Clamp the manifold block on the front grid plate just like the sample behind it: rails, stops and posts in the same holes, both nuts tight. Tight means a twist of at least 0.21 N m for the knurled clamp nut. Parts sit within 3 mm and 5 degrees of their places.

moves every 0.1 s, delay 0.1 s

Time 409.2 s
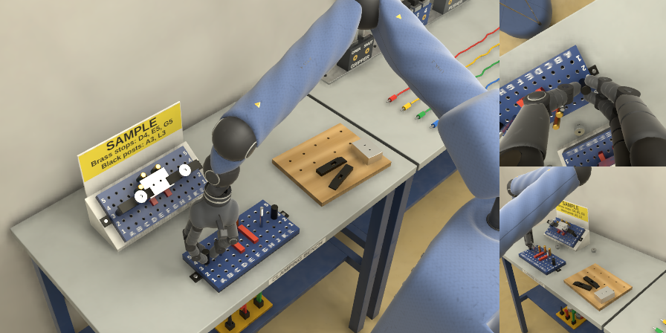C544 R476807494486599497403486479004t500486676i515513678m485513678e562683566

R500502499
Rt500507498i500493497
hold
Rt500505498i500495497m500495498
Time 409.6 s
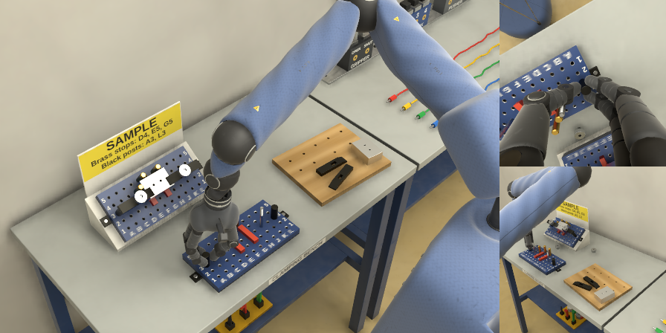C544 R476809494486599497403486479004t500486676i515513678m485513678e562685566

R500501499t500502499i500498499m500499499
R500503499t500499500i500501500m500501500
Rt500498500i500502500m500502500
Rt500497500i500503500m500503500
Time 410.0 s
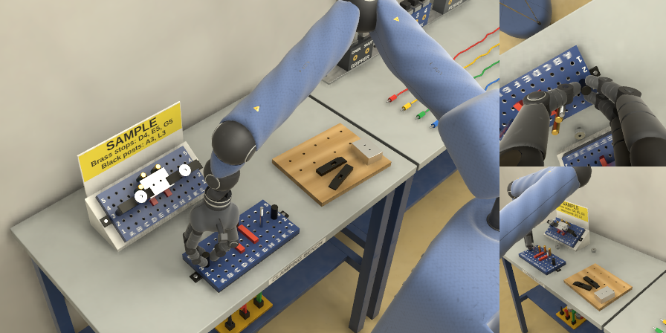C544 R476809494486599497403486479006t500485676i515514678m485513678e562685566

Rt500496500i500504500m500504500
Rt500494500i500507500m500507500
Rt500496500m500505500
Ri500503500
